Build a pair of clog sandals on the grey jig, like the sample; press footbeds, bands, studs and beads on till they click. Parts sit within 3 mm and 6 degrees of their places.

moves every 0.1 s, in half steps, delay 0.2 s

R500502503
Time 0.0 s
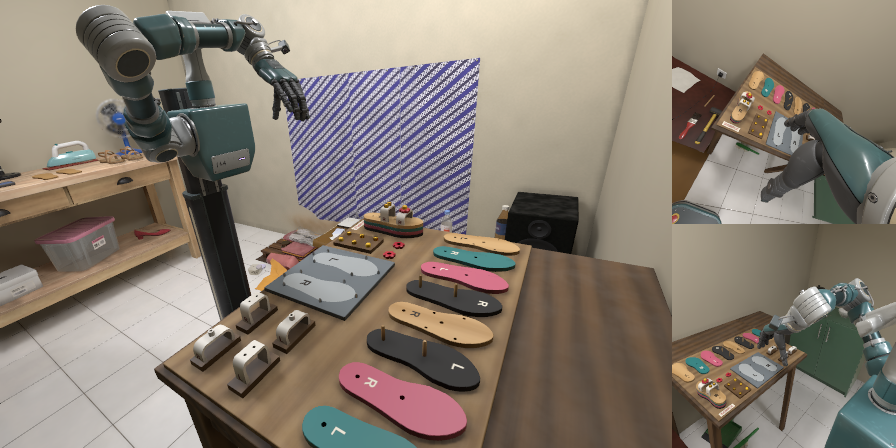C523 R469515470500600500574501432096t515488623i521606624m504606625r487607622l472604602e403474422

hold
Ri501500500r500489501l500498501
Ri502500500m501500500r500458494l502476507
R500500506i502500500m502500500r502437467l506446496
Rm502500500r503451448l507440468
Rl505463455
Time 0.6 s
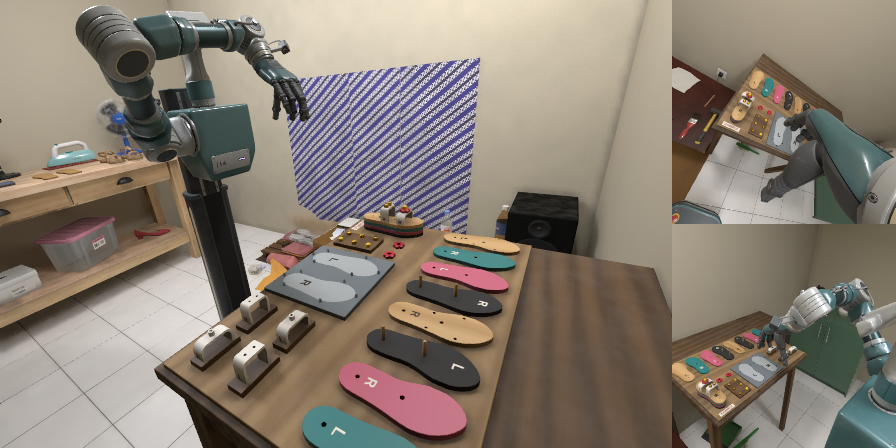C523 R469515470500600501574501432096t515488623i523605624m505606625r488561613l474575609e403474422

Rl501490466
Rl500500486
Rr500500495l500501494
B503498502
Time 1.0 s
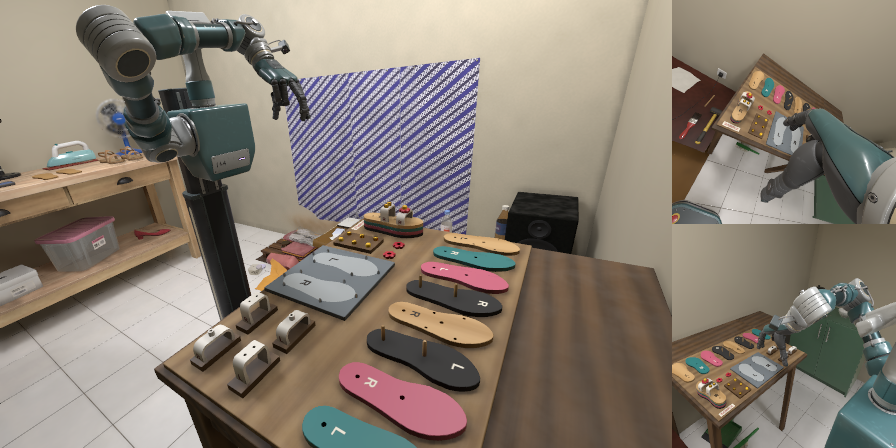C523 R469515470500600501574501432096t515488623i523606624m506606625r490540571l478538564e403474422

B510494508
B521489516
B533483524
B542479530
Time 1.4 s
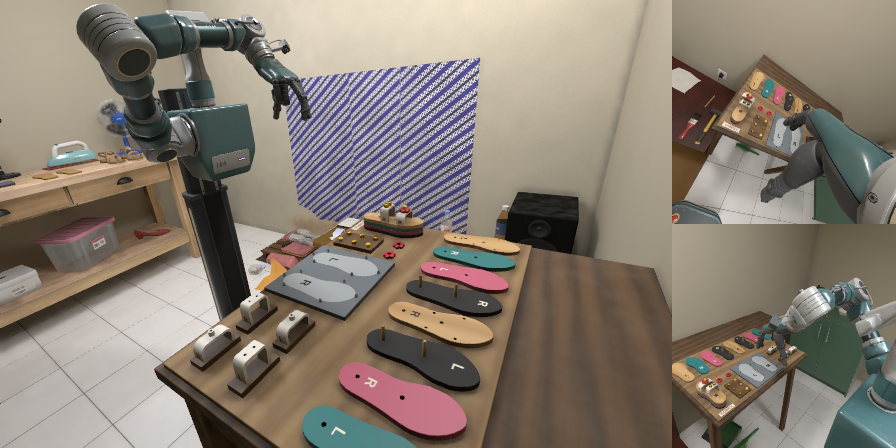C523 R470515470500600500575500433096t515488623i523606624m506606625r490540566l479539560e404474420

B549475535
B552474538
B554473540
B553474539
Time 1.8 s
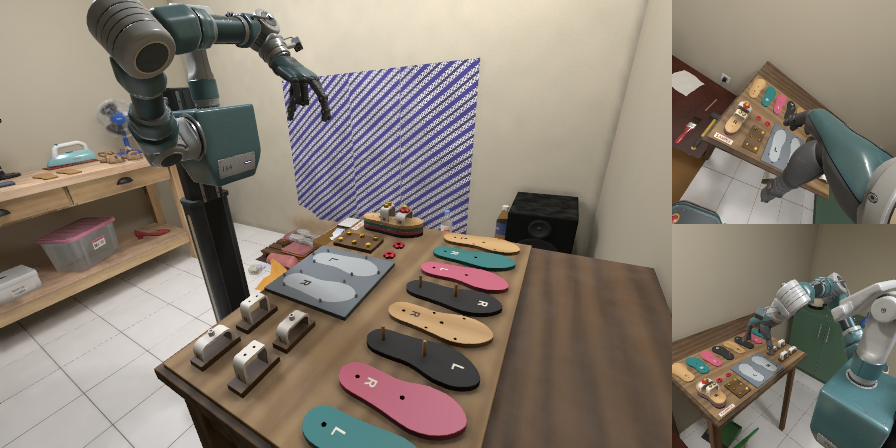C523 R486516456499600500581501441096t515488623i523606624m506606625r490540566l479539560e424474400

B551475537
B545477533
B538480528
B528485521
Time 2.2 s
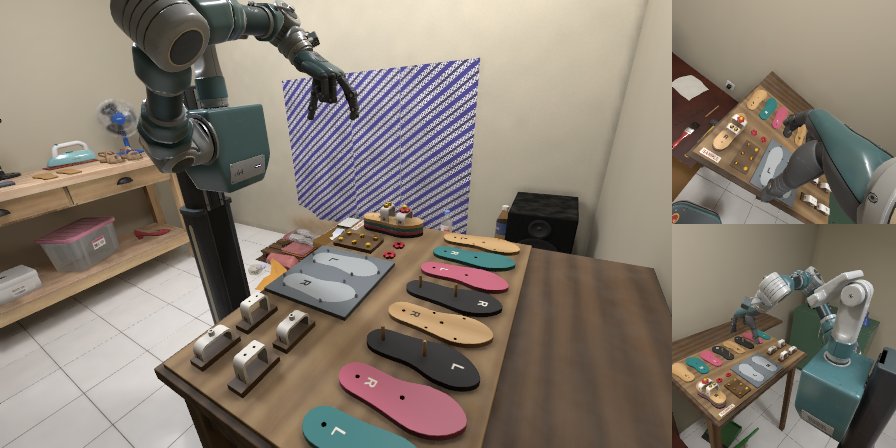C523 R501516444499600501587501450096t515488623i523606624m506606625r490540566l479539560e445474381

B518490513
B507496506
hold
hold
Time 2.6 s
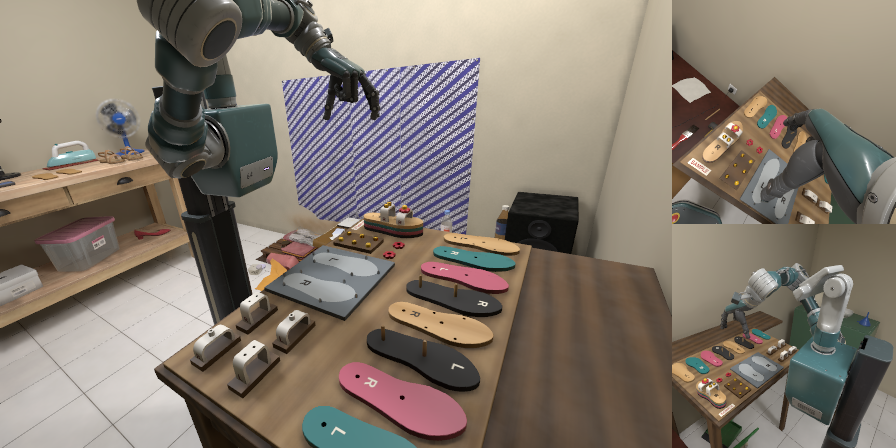C523 R507516441499600501589501454096t515488623i523606624m506606625r490540566l479539560e455474375

hold
hold
hold
hold
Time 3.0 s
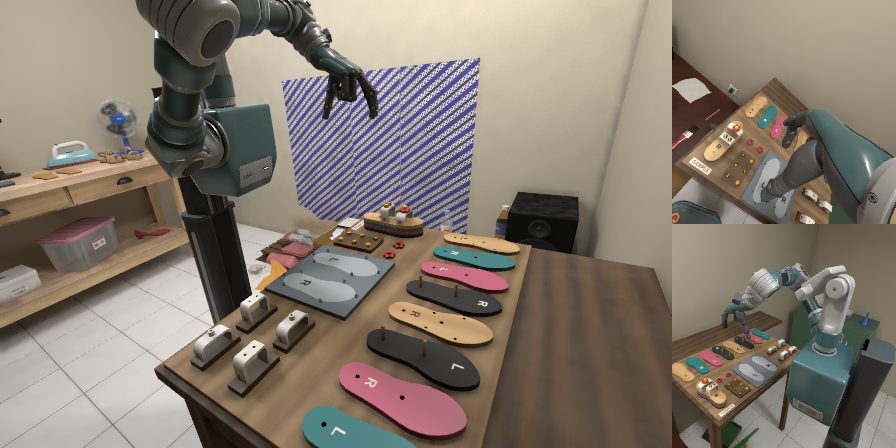C523 R507515441500600500589501454096t515488623i523606624m506606625r490540566l479539560e455474375

hold
hold
R500500503
R500500500500498503500
R503502497500496506500
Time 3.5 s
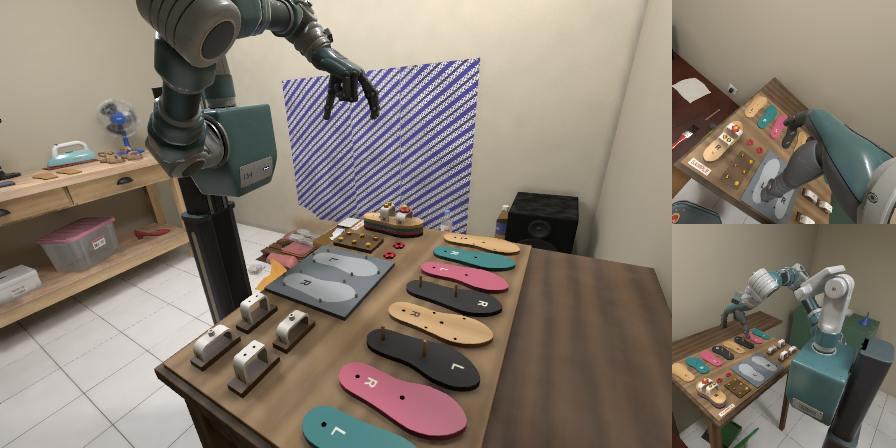C523 R507515441499600500589501454096t515488623i523606624m506606625r490540566l479539560e455474375

R505502494499494507500
R508504488499490510500
R509504484501486514500
R513506480502482515500
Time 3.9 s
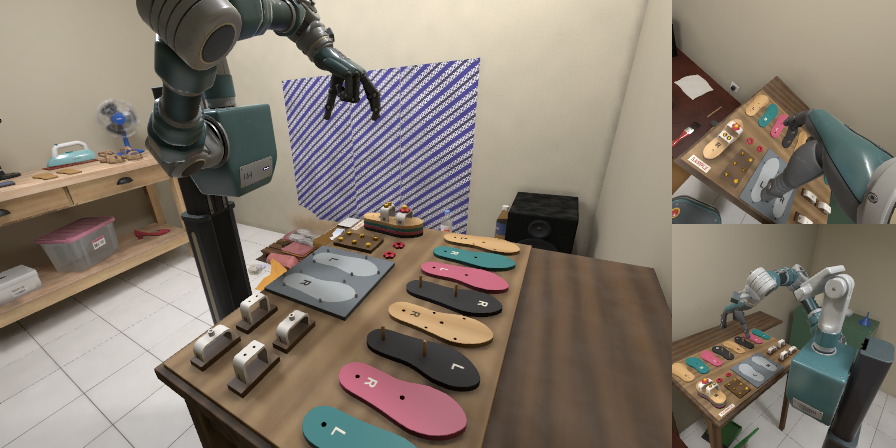C523 R508516440496600500590504457096t515488623i523606624m506606625r490540566l479539560e455475374

R516508474502478518500e496524477
R519512468504476520500e495526476
R521512462504472520500e495532473
R521516457506468520500e496538472
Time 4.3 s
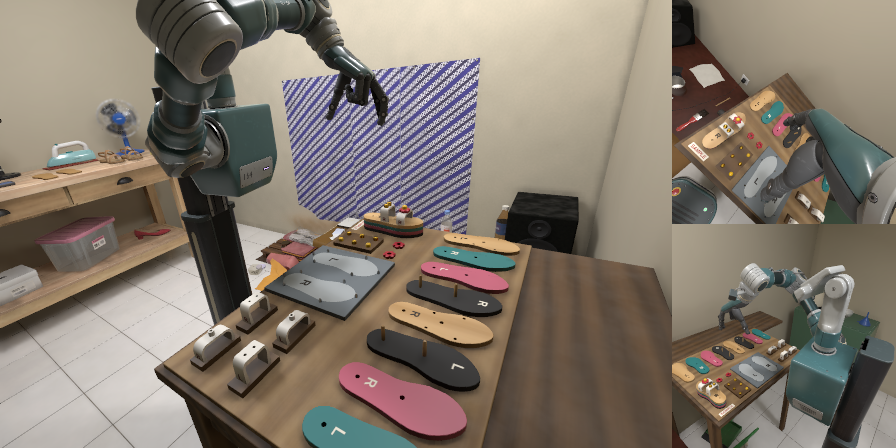C523 R511517434483599500594516471096t515488623i523606624m506606625r490540566l479539560e455481369

R524518451508466518500e492540471
R525522444509464517500e492542471
R525526438512462514500e490546469
R526530434515460511500e488548469
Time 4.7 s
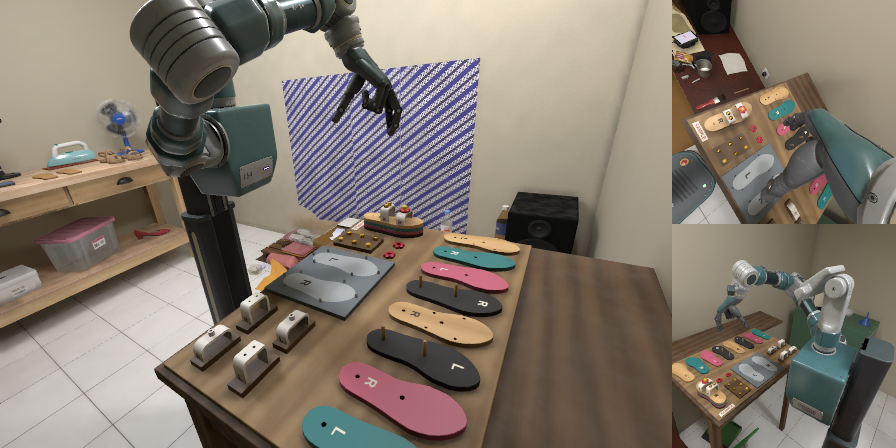C523 R515521424469595500595530493096t515488623i523606624m506606625r490540566l479539560e454489363

R525536425514460508500e486548471
R524540421516460504500e485548472
R522544417516460501500e482548472
R521550413515460495500e481550474
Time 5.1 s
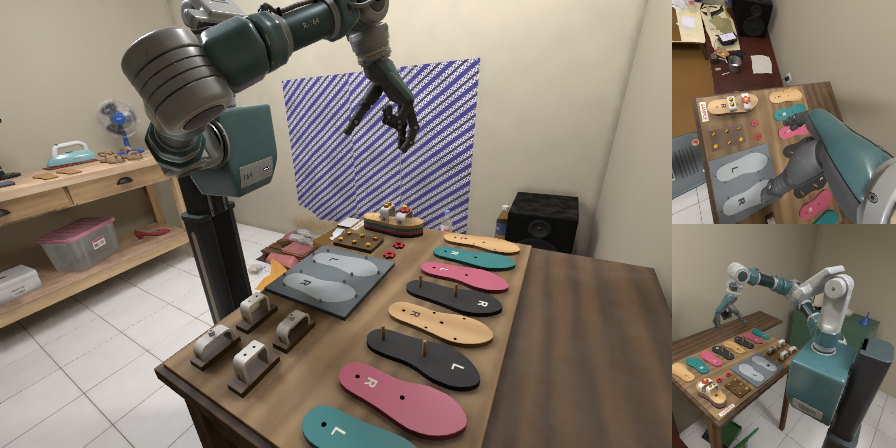C523 R520527409462593500590537523096t515488623i523606624m506606625r490540566l479539560e451498357

R518556410515462492500e476550475
R514560409514464488500e477548478
R508560409514466485500e475544480
R505562409511470483500e471542481
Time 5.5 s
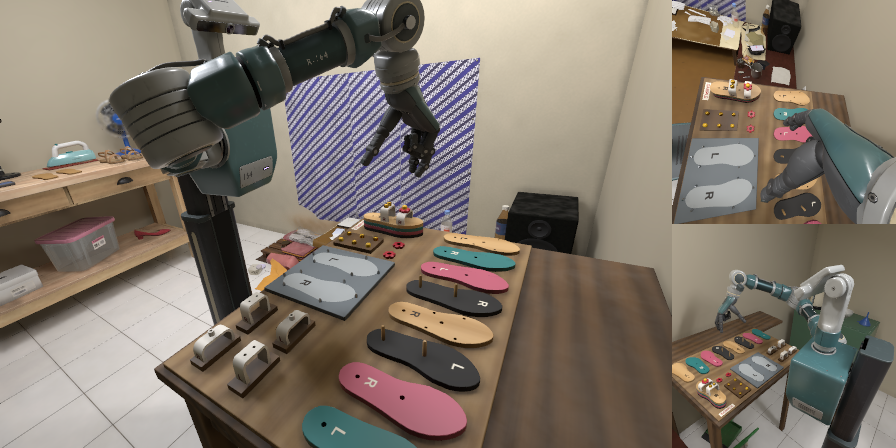C523 R524538391465594502581529551096t515488623i523606624m506606625r490540566l479539560e447508352

R501564411509474481500e477540484
R495566414506476481500e480538487
R491564418505478480500e475536488
R489560421502480480500e477532490
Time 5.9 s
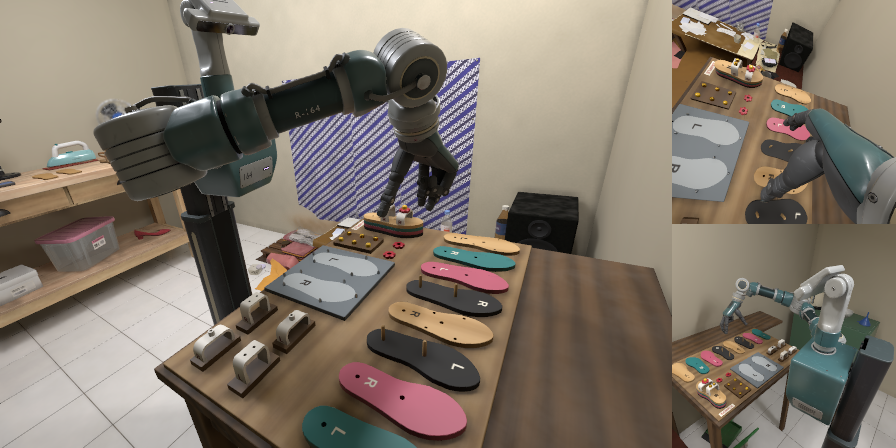C523 R526550374475597503572517567096t515488623i523606624m506606625r490540566l479539560e443515350

R486554427501484482500e481526491
R483550436499486483500e479520494
R484548444498488485500
R484538450497490486500
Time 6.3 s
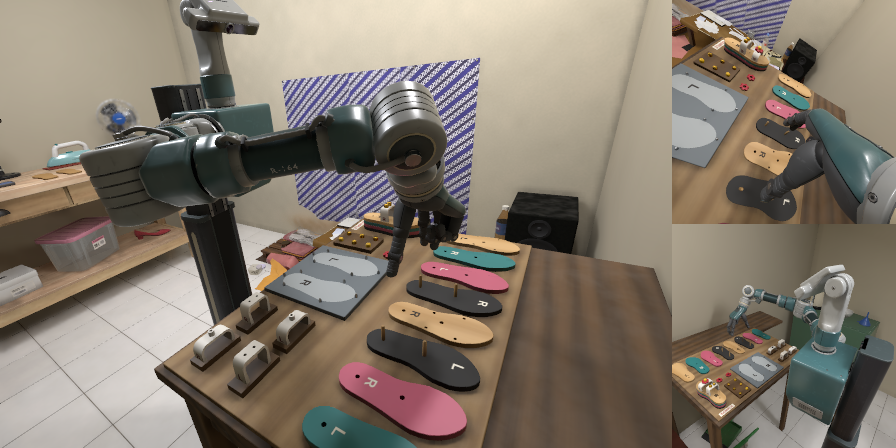C523 R524562357488599503564505577096t515488623i523606624m506606625r490540566l479539560e438521347

R486530460497492489500
R488524469497494492500
R489518479498496493500
R494510489e494500500
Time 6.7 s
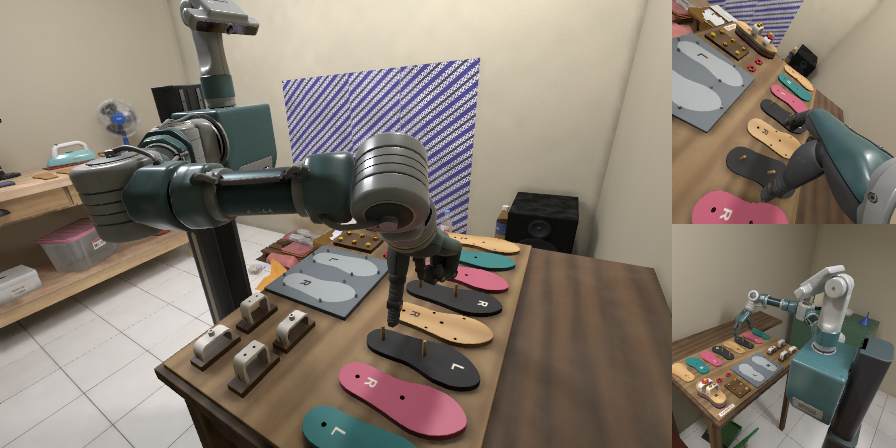C523 R522571345497600502558500581096t515488623i523606624m506606625r490540566l479539560e434525346

R497504497
R499498501
R499498504
hold
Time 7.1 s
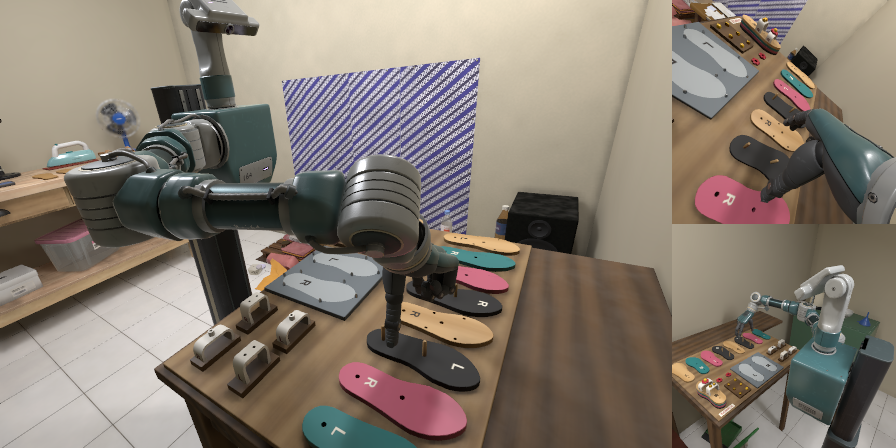C523 R521574342500600501557499582096t515488623i523606624m506606625r490540566l479539560e433526346

hold
hold
R499498504
R497498506
R497498506
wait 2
R499506504t500504501i500493501m500496500
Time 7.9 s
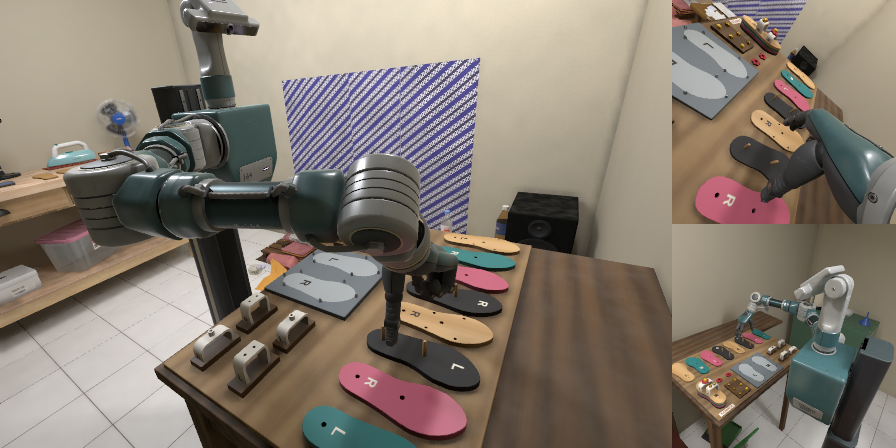C523 R520574342500600501557499582096t515488623i523606624m506606625r490540566l479539560e432526346

R499514504t500509501i500488501m500491500
R497524503499500499500t500511501i501486501m500488500
R499528501t500513500i501488500m500488500
R499526501t500512500i500491500m500488500
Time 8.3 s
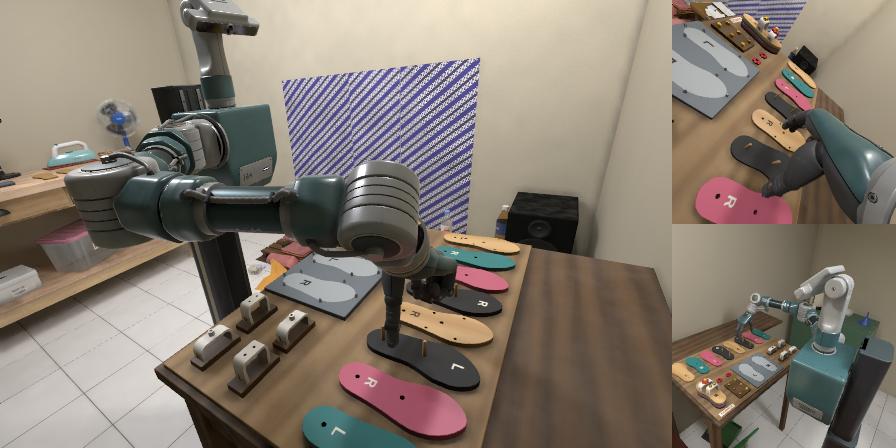C523 R520577342501600501557499582084t515496624i523593626m506598625r490540566l479539560e432527346

R500518503t500505500i500496500m500495500
R499508504t500505500i500498500m500495500
Rt500506500i500498500m500498500l500500499
Rt501519499i499492500m500492499r500501498l500500498
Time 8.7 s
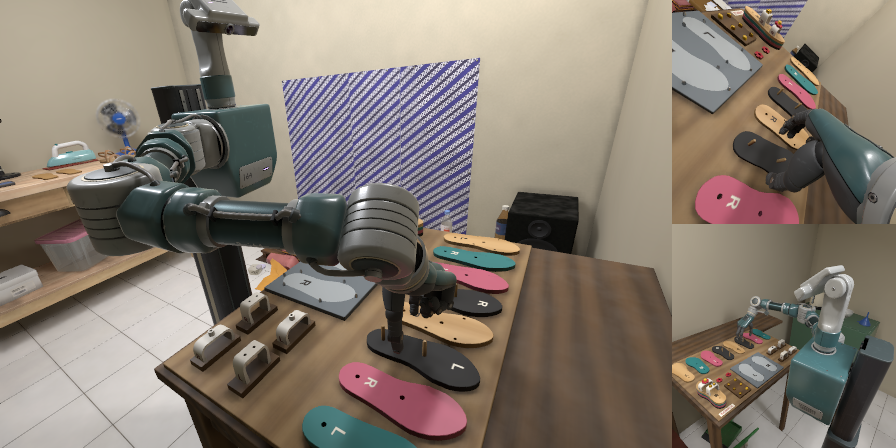C523 R520581342501600501557499582065t515506624i524585626m506588625r490540566l479539560e432529346

Rt500504500i500498500m500497500r500501500l501500500
R499504501t500495500i500502500m501500500
R499528507t499491500m500502500r500500501l500500501
R498552511
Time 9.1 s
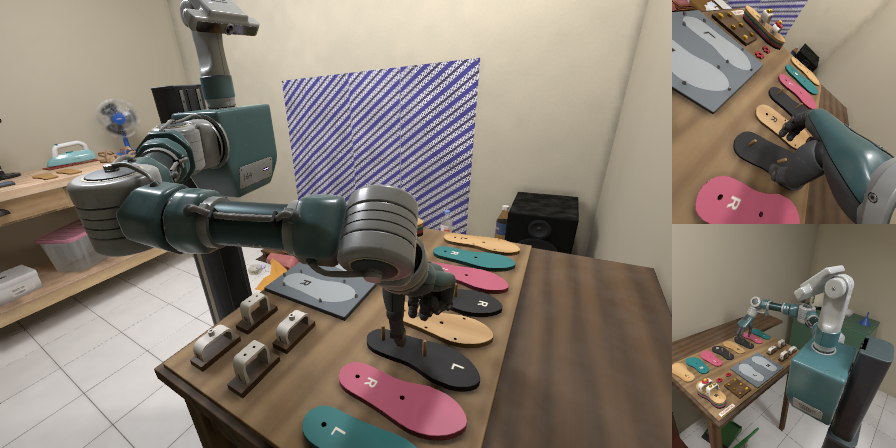C523 R520581343501600501557499582050t516517624i523581626m506582625r490541566l479539559e432529346

R498550511500498500500
R497532506
R499520504
R499518504
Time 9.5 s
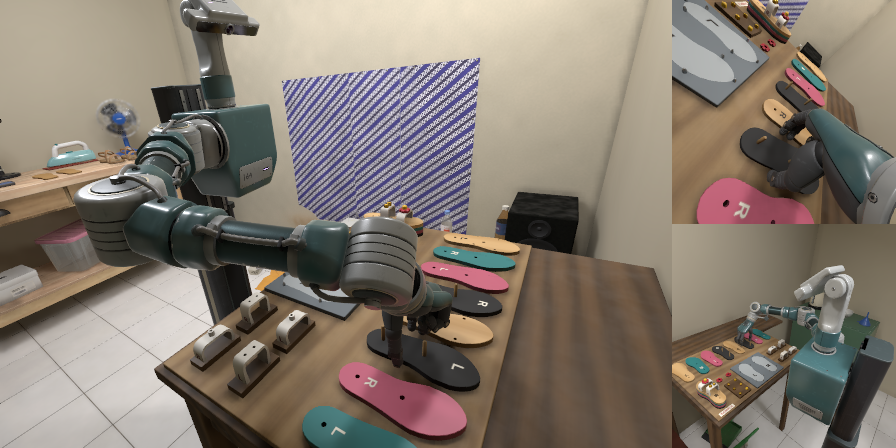C523 R520591344501600501556499583059t515510624i524584626m506584625r490541566l478539560e432533346

R500512503
R499512501
hold
Rt500501501
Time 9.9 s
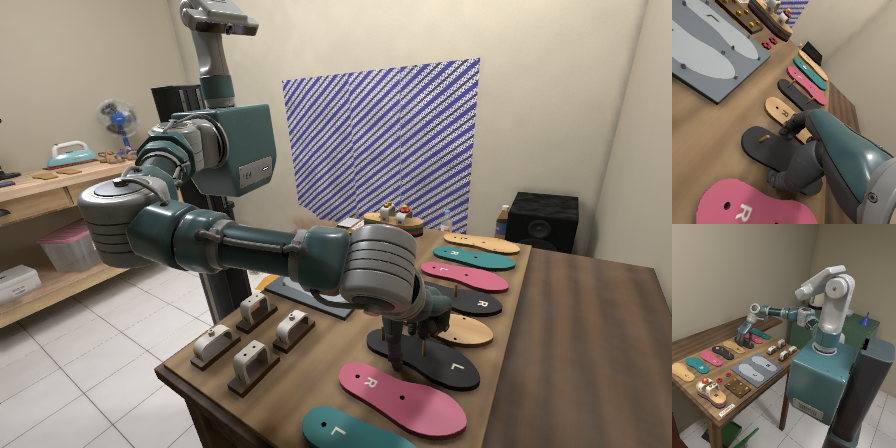C523 R520592344501600500556499583060t515509624i524584626m506584625r490541566l478539560e433534346

Rt500505501i500497500m500498501
R496512502t500511500i500492500m500492500
Rt500512500i500488500m500488500e497500500
hold
Rt500507500i500494500m500502500
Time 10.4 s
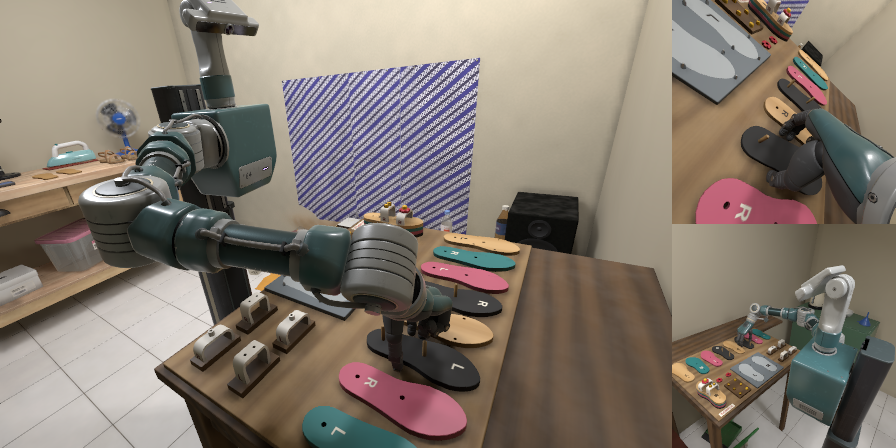C523 R520591344501600500556499583056t515510625i524581626m506580625r490541566l478539560e433534346

Rt499500500i499494500
Rt500504499i499497499m500496499
Rt500511499i499494499m500491499r500500498l500500498
R496510502t501519498i499491498m500489498r500500497l501500497
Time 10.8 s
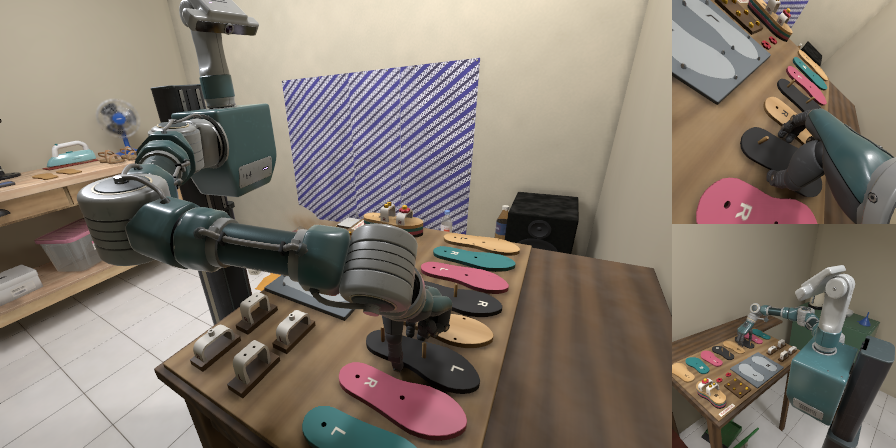C523 R520591344501600500556499583053t515510625i524578626m506578625r490541566l478539560e433533346

R496498502t501520498i499490499
R496482507t501520498m500490498r500500497l501501497
R490464529t501520497m500489497r500500497
R479452555i500493499l500500498
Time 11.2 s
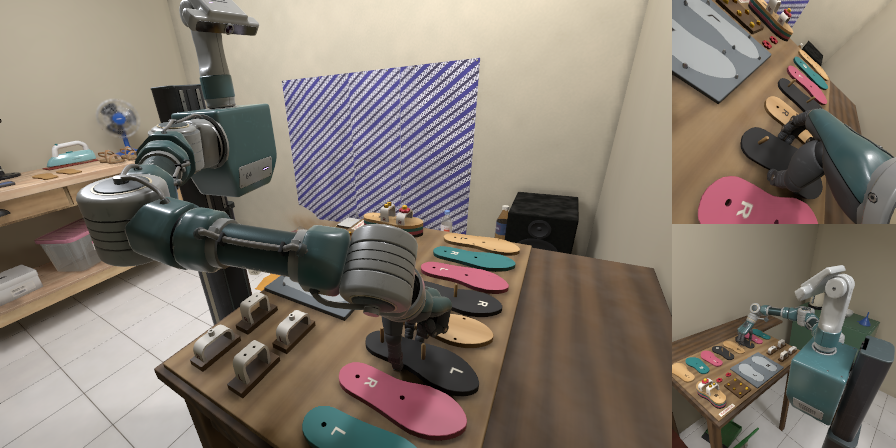C523 R520591344500600500556500583047t515512624i523573625m506574626r490540563l479539556e432532346

R466456586497500497500t500519498r500500497l500500498
R460466610e439478490
R457478623498500496500r500500497l500501498
R457484629
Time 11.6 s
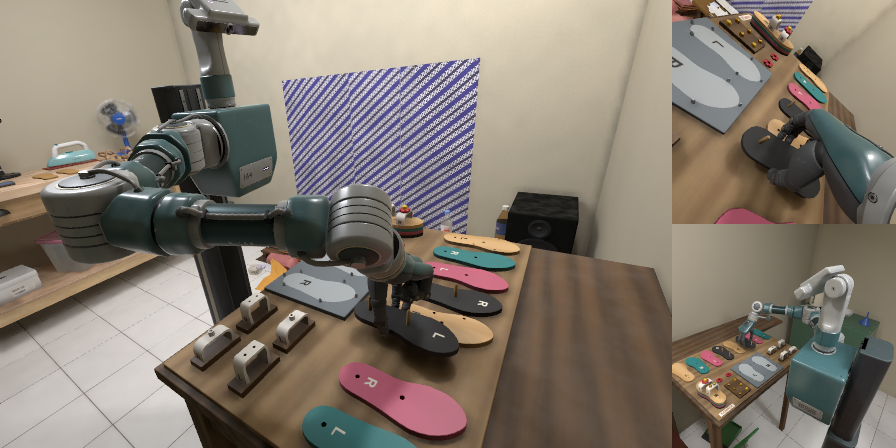C523 R515583356502600499556500583047t515512624i524573625m507574626r491540560l479540554e425530344

R455488630500500497500
R454492632499500499500m499488496r499501499l500501499
R453498631499500499500
R455504628500500497500e496492499
